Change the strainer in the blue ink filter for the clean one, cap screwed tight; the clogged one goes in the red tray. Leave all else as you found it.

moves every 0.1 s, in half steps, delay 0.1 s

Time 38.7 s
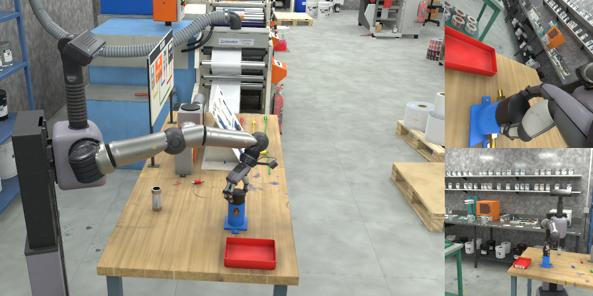C523 R518704621500600500420500440049t513510604i520571605m505572605r491535547e464653622

R496498500500492500500
R496498500500484500500
R496498500498472500500
R496498500498462500500
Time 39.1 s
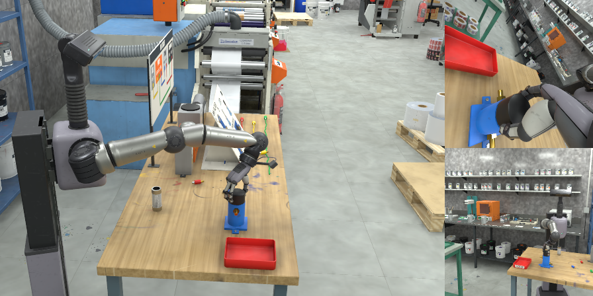C523 R518704621500600500422500438049t514509604i520571605m505572605r491535547e463652623

R498498500498452500500
R498498498500442500500
R500498498500432500500t496533491m501485497r500501500
R500498498500418500500
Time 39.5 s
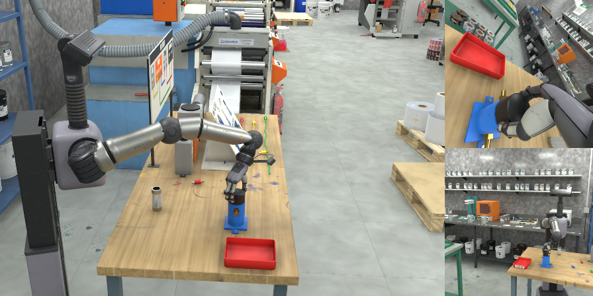C523 R518704621500600500438500421049t518509604i519572605m504571605r491535547e460645627

R500498498500398500500t495533491e444416526
R498498498498378500500e436402512
R498498500498366500500e436398486
R496498500498360500500
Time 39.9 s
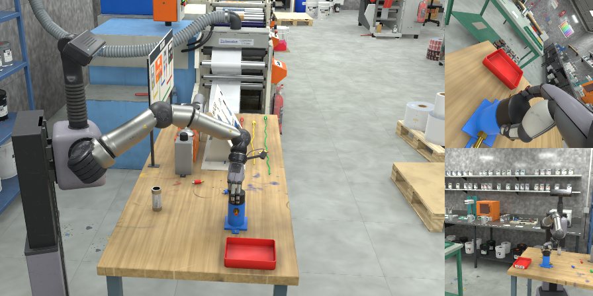C523 R518704621500600500486500401049t511509604i520571605m505571605r491536547e452632631

R496498500500358500500
R496498500500358500500t503533492i499486499e450426448
R498498500500358500500
R498498498500358500500
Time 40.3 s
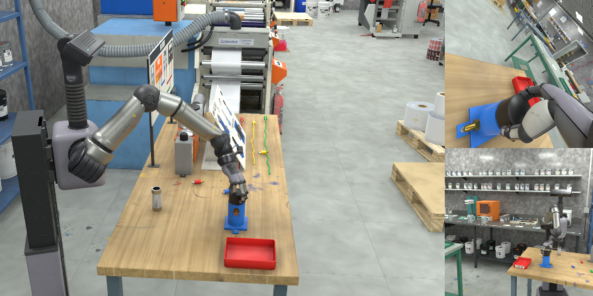C523 R518704621500600499560499420049t511509604i520570605m506571605r491536547e442617626

R498498498500358500500
R498498498502360500500t504533492i498486498
R500498500502370500500e526516290
R500498500502382500500e532558264
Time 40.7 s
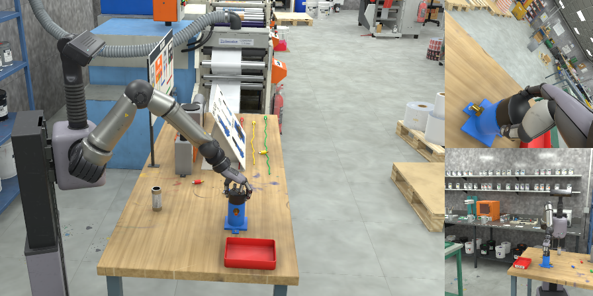C523 R518704621499600499599501488050t512509604i521571605m506572605r491536547e440611609

R500498500500390498500
R502498500500392498500
R502498498500390498500
R502498496502386500500
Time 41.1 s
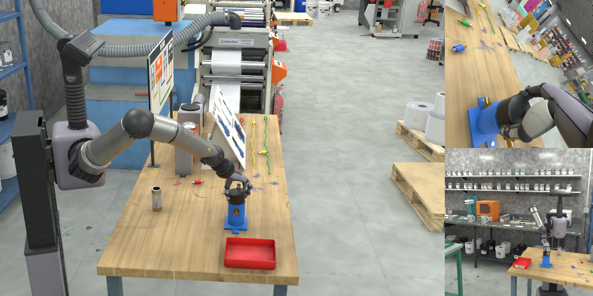C523 R517704621500600499586501551049t512509604i520570605m505571605r491536547e445623572

R502498496500380500500
R502498498502372500500
R502498498502364502500
R502498500502360502500
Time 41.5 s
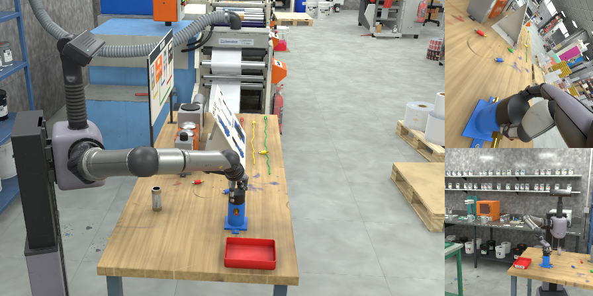C523 R518704621500600498536502593050t514509604i520571605m506571605r491536547e450644560

R500498500502358502500
R500500502502358502500
R498500502500358502500i498483499
R498500502500386502500
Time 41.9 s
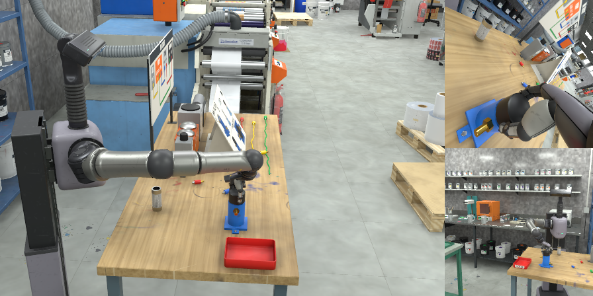C523 R518704621501600499460501591049t515510604i520572605m506572605r491536547e461652575

R496500502500428502500
R496500502
R496500502498490502500
Rt499531492i499482498m500483496
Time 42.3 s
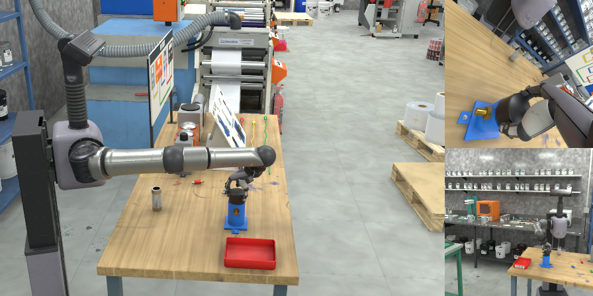C523 R518704621501600501420500561049t515510604i520572605m506573605r491536547e467657593

hold
hold
Rt500523496i499488499m500488498
Rt500507500i499497500m500496500
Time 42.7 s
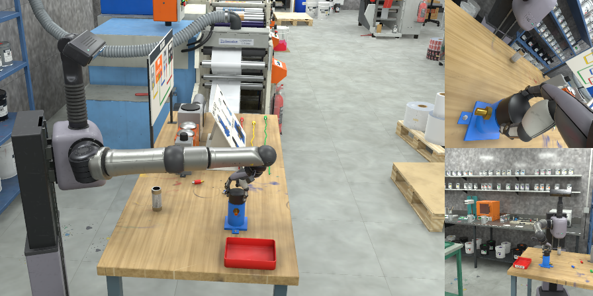C523 R518704621500600500420500560049t514510604i520572605m506572605r491536547e467657594

Rt501499500i500501500m500501500
R498500502500510500500t501499500i500503500m500503500
R500500500500548500500t500498500i500504500m500504500
R498498500500592500500t500496499i500505500m500505500
R496496498500626498500t499490499i500507500m500506500r500499504e448462346
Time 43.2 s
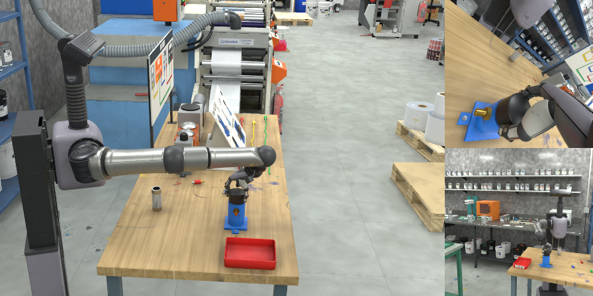C523 R518704621500600499424500565055t514507604i520575605m506575605r491536547e467656592

R494494500502642498500t499493500m500503500r500498505
R494494502504646498500t499497500i500501500m500499500r500498506
R496494506504646498500i500497500r500499504
R496494506506640498500r500499503
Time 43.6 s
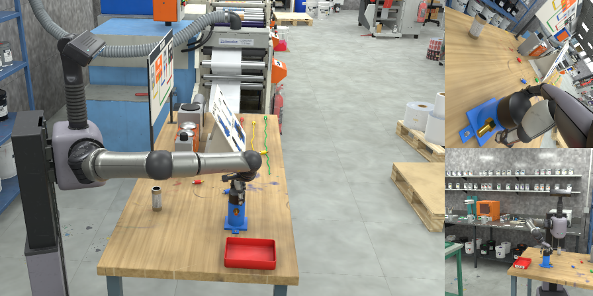C523 R518704620500600497487503599068t513499604i520581605m506579605r491534552e457650568

R496494506504632498500
R496496506504624498500e456406506
R496498508504618500500r500500501
R498498506504614498500
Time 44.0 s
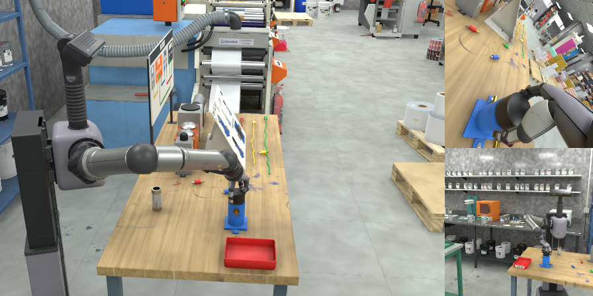C523 R518704621500600498559502580065t513500604i520578605m506578605r491534555e448639561

R498496504504610498500
R498494498502606498500
R500494496502608498500
R500494496500618498500e468464720
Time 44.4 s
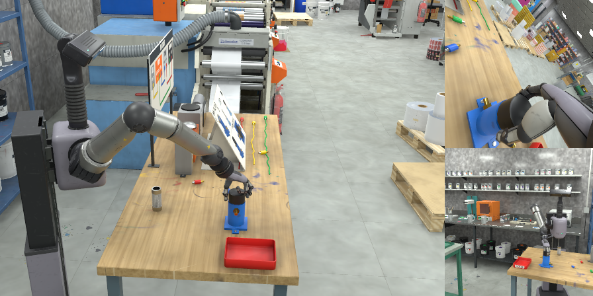C523 R518704621499600499595501531065t513500604i520578605m506578605r491534555e443615586

R502496500500632498500
R502498502500642498500e494526638
R500500504500646498500
R498502504500648500500
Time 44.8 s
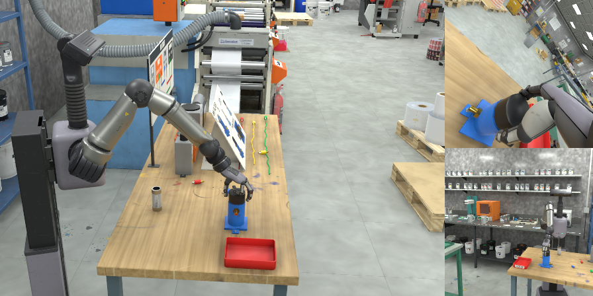C523 R518704620500600500592500462065t513500604i520578605m506578605r491534555e439612618

R496502504500648500500e544568558
R494502504502648502500
R494502504502646502500
R494502504502646502500
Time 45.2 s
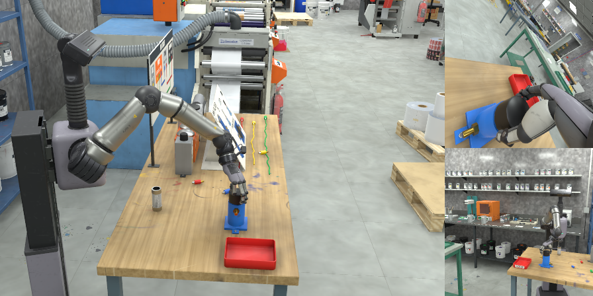C523 R518703620501600500534499406065t513500604i520578605m506578605r491534555e445622628

R496500502500646502500
R496500502500646502500
R496500500500634502500
R494500498500594502500
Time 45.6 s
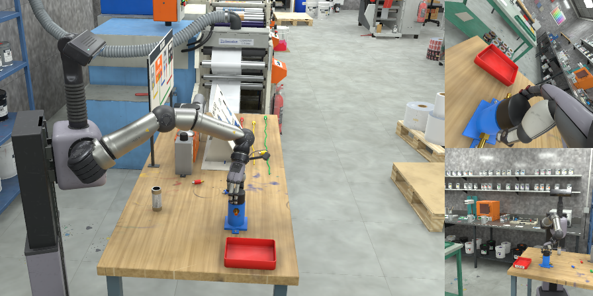C523 R518704621501600500453500412065t513500604i520578605m506578605r491534555e457639628

hold
R494496498500518500500
hold
hold
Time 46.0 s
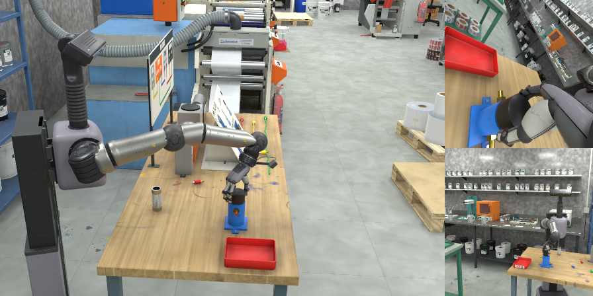C523 R518704621500600500422500438065t513500604i520578605m506578605r491534555e463651623

Rt500503501m500499500
R500500502t500507501i500495500m500495500
Rt500507500
Rt500504500m500495500
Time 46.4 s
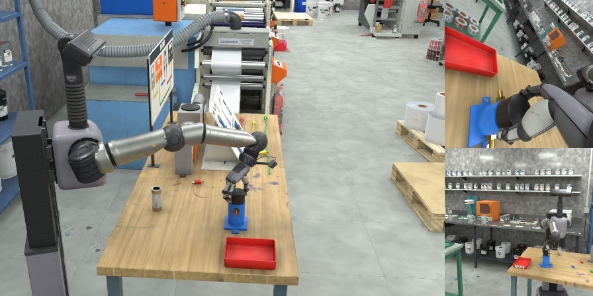C523 R518704621500600500421500438058t513504605i520576605m506575605r491534555e463651622

R498498502500498500500t500503500i500495500m500495500
Rt500498500m499500500
R498498500500494500500t499500500i499500500m500499500
R498496502500482500500t500508500i499498500m500497500r500500499
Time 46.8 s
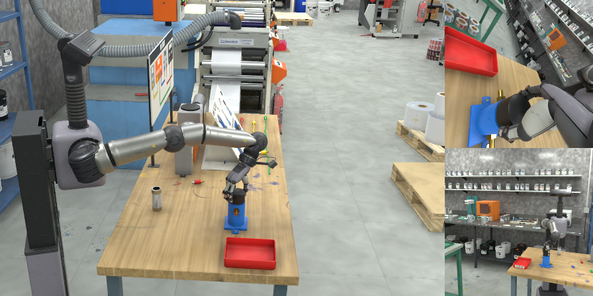C523 R518704621500600500422500438054t513505605i520572605m505573605r491534555e463652622

R498498502500464500500t500516499i499494500m500492499r500500497
R498498502500428500500t501520498i500491500m500490499
R498496502500396498500i500490500m500490498
R498496502498370498500t501519497i500489499m500489498r500500498
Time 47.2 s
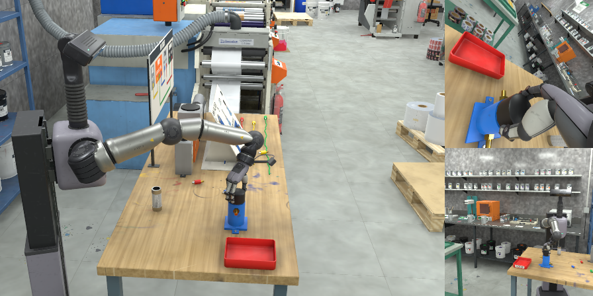C523 R518704621500600500439500420051t513508605i520572605m505572605r491534553e461646625

R498496500498360498500r500500498e422386528
R498496500498358500500r500500498e428392496
R498496500498358500500r500500498
R498496502498358500500e442412460
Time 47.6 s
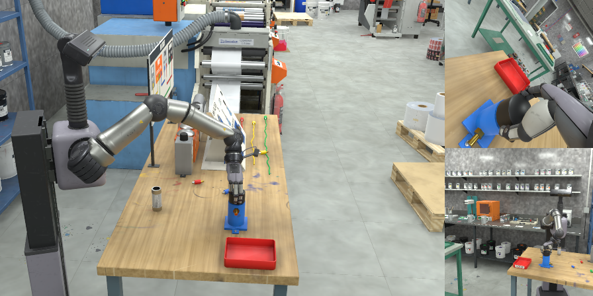C523 R518704621500600500512500401051t512507604i520571605m505571605r491534551e450628631

R498496502500356500500i499492500r500501498
R498496502500356500500
R498496502500358500500
R498496502500358500500m500492499r500501498
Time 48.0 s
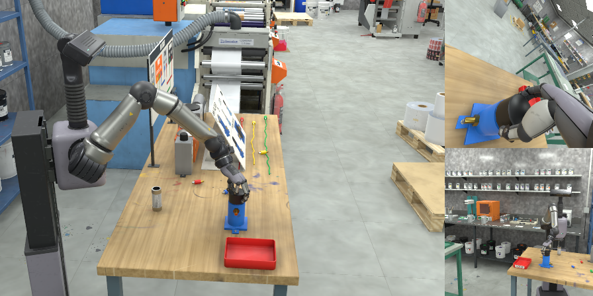C523 R518704621500600499580500440051t513507604i520571606m505570605r491535549e441615623

R498496502502360500500
R498498502502368500500
R498498502502378498500e532554262
R500498502500386498500e530604262
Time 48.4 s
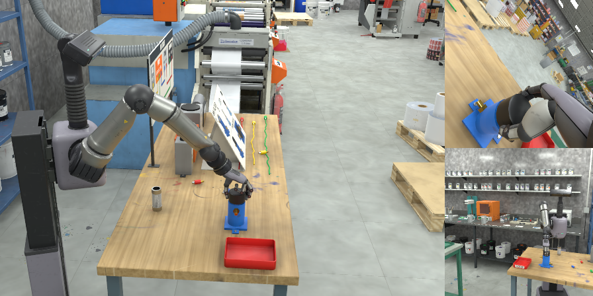C523 R518704621499600499599501514051t513508604i519571606m505571605r491535547e441611601

R500496502500388498500
R500496500500388500500
R502496496500384500500
R502496496500378500500
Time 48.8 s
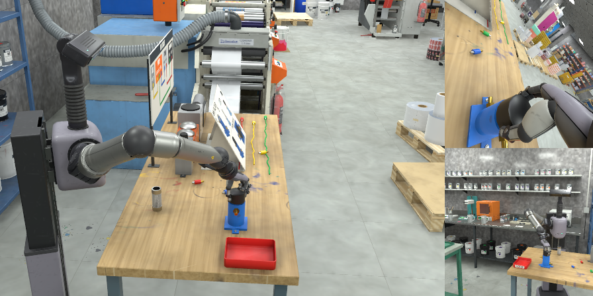C523 R518704621500600499572501570051t513507604i519571606m505571606r491535547e446630566

R500496498500370500500
R500496498502362502500t498521497r500501500
R500498500502358502500t496520498i499490499m500491498
R500498502502356502500
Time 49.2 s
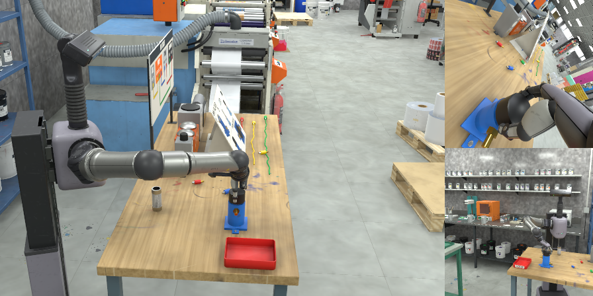C523 R518704621501600498507502600051t516509604i520573606m505572606r491536547e453647563

R498498504502356502500t495517498i499488499m500488498
R498498504500358502500
R498498504500388502500
R496498504498432502500
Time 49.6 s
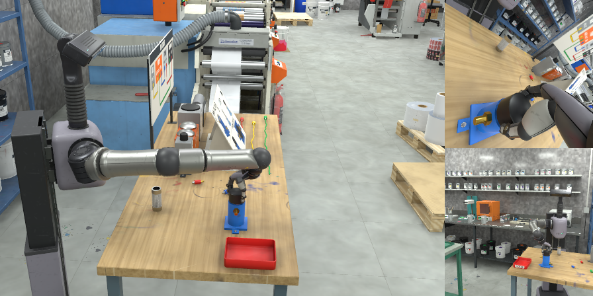C523 R518704620501600500434501575051t513510605i520574605m505573606r491536547e464653582

R496498504498470502500
hold
hold
Rt500516498
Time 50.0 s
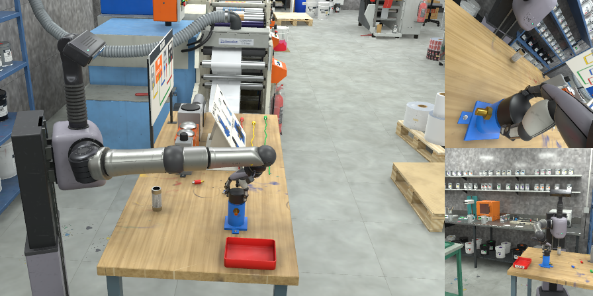C523 R518704620501600500420500560051t511510605i520573605m505573606r491536547e467657593

Rt500511499i499492500m500491499
Rt500503500i500498500m500498500
Rt500499500i500501500m500501500
R498498504498502500500t500498500i500503500m500502500
R498498504498516500500t500497500i500503500m500503500
R498498504500556500500t500493500i500505500m500505500r500500501
R498498502500598500500i500503500r500499504e464470376
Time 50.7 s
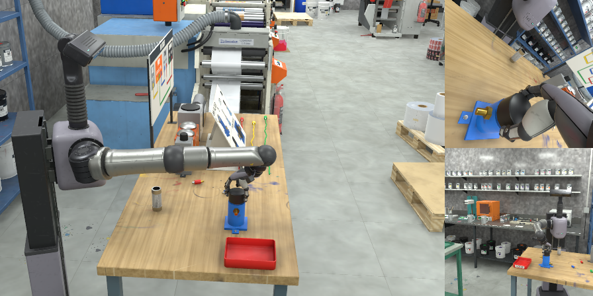C523 R518704621501600500421501561056t512507605i520576605m505576606r491536547e467656593

R496498500502630500500t501495500i500501500m500501500r500497505
R494496502502642500500i500499500r500498506
R494496504504646500500
R494496508504644500500r500500503
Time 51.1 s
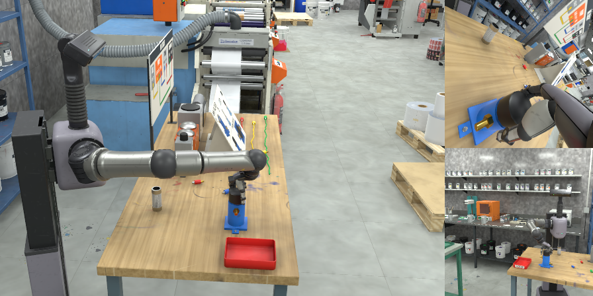C523 R519704620501600498471502596065t512501605i520579605m505579606r491534552e460651573

R494496506506638500500r500500502
R494496506504630498500e446428470
R496498506504622498500
R496498508504616498500
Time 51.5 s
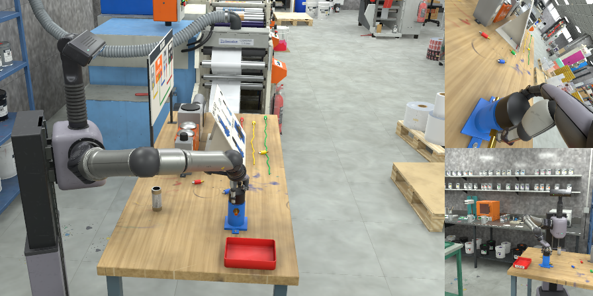C523 R518704620500600498547502588065t512501605i520578605m505578606r491534555e449642560

R498498506504612500500
R498496502502610500500
R498496498502608500500e466380726
R500494496500612498500
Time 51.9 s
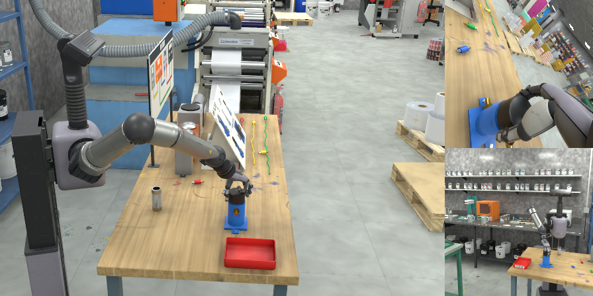C523 R518704622499600499590501543065t512501605i520578605m505578606r491534555e445620577

R500494498500624498500
R502496500500636498500e478504682
R500498502500644498500e496528636
R500500504500646498500
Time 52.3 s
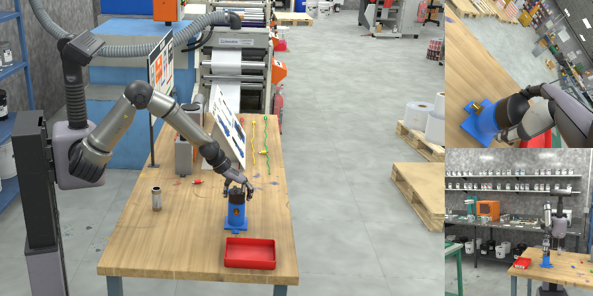C523 R518703620499600500597501477065t512501605i520578605m505578606r491534555e439611613

R498502504500648500500e532558574
R496502504500648500500
R494502504500646502500
R494502504500646502500
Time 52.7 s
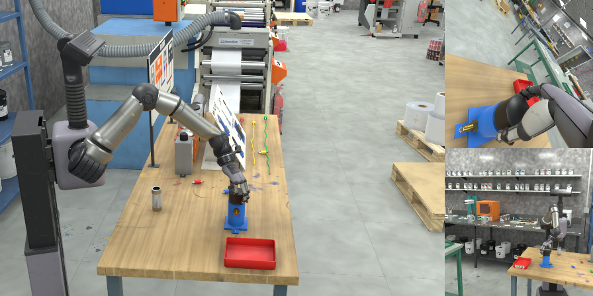C523 R518703620501600500549500413065t512501605i520578605m505578606r491534555e443619627

R496502504500644502500
R496502502500644500500
R496500500500644500500
R494498500500624500500
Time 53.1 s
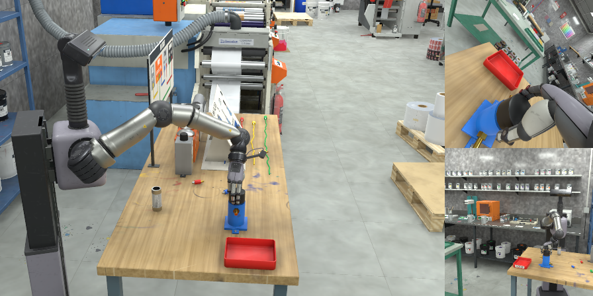C523 R518704621501600500469500405065t512501605i520578605m505578606r491534555e455635629

R494498500500580502500
R494496498500538502500
R496496500
hold
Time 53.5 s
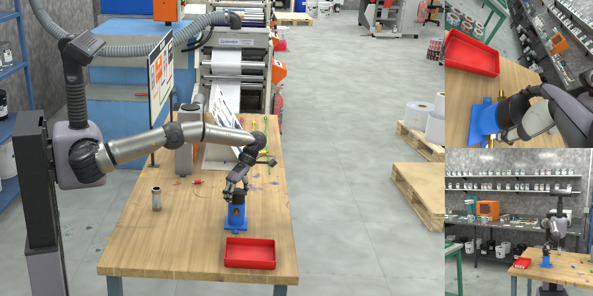C523 R518704621500600499424500435065t512501605i520578605m505578606r491534555e463650623

hold
hold
hold
hold
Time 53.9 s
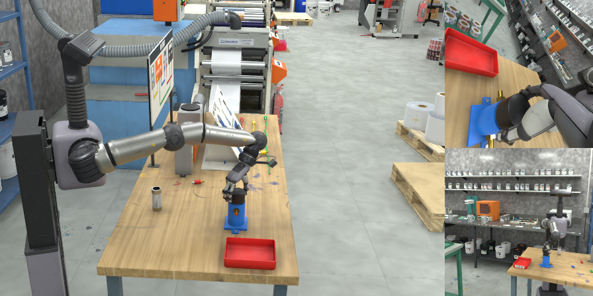C523 R518704621500600499423500436065t512501605i520578605m505578606r491534555e463651623

hold
R498498502
hold
hold
R498498502
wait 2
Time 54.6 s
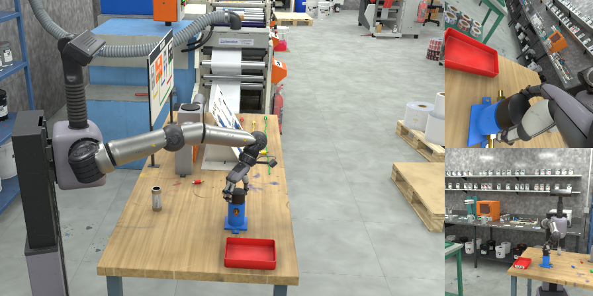C523 R518704621500600499423500436065t512501605i520578605m505578606r491534555e463651623

R496496500t500501499i500496500m500497499
R494496500t500503499i500495500m500496499
Rt500504500i500495500m500495500
Rt500506500i500495500m500495500
